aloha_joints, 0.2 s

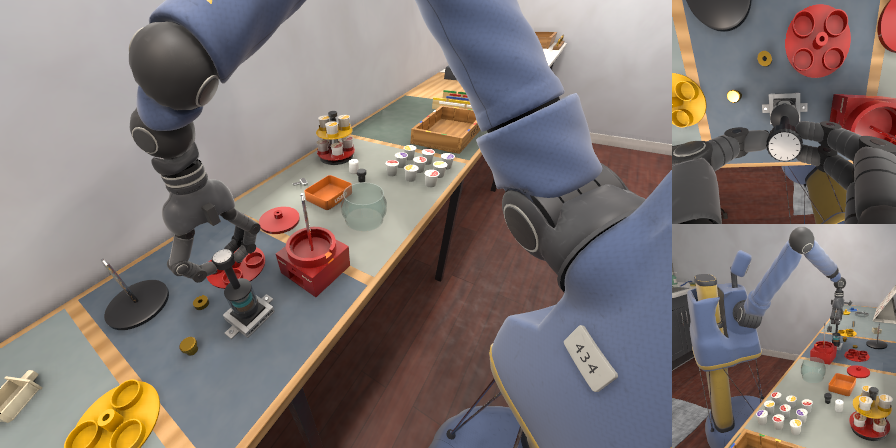R joints -19 146 20 120 -51 38 -63, 633 -360 176, 0 -1 -100, -80 -60 1, 28, tips 0 -27 158, 15 23 159, -15 24 160. Torso joints 466. Base. Camera 465 77 579, -9 -77 -63, -98 18 -8
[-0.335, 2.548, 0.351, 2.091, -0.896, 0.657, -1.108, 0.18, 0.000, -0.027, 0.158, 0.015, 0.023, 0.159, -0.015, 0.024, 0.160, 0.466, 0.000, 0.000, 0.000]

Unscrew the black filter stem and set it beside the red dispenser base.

[-0.322, 2.569, 0.322, 2.095, -0.858, 0.663, -1.508, 0.09, 0.000, -0.011, 0.150, 0.015, 0.010, 0.153, -0.015, 0.010, 0.154, 0.466, 0.000, 0.000, 0.000]
